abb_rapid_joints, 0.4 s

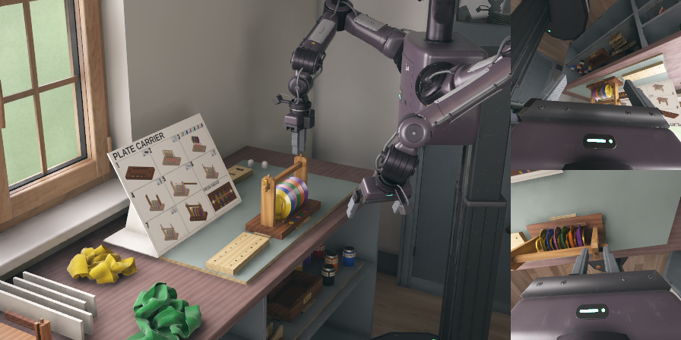R joints 116 40 -122 117 -68 11 17, 421 -161 209, 0 0 -100, -54 -84 0, 27. L joints 38 131 -68 131 -34 40 34, 258 366 239, 15 -55 -82, 96 27 0, 110. Torso joints 777. Base. Camera 522 1985 973, 2 -93 -36, -100 -2 0
T_ROB_R: MoveAbsJ [115.8,39.6,-122.0,117.1,-67.7,10.5,16.5], vmax, fine, tool0;
T_ROB_R: g_MoveTo 27.4;
T_ROB_L: MoveAbsJ [37.6,131.0,-68.4,131.3,-33.9,40.3,34.2], vmax, fine, tool0;
T_ROB_L: g_MoveTo 110.0;
Set_torso [777.1];
Set_base [0.0,0.0,0.0];

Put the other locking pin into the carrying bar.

T_ROB_R: MoveAbsJ [112.5,44.6,-122.7,106.7,-66.0,9.4,28.3], vmax, fine, tool0;
T_ROB_L: MoveAbsJ [37.6,131.0,-68.3,131.3,-33.9,40.3,34.2], vmax, fine, tool0;
Set_base [0.0,0.2,0.0];
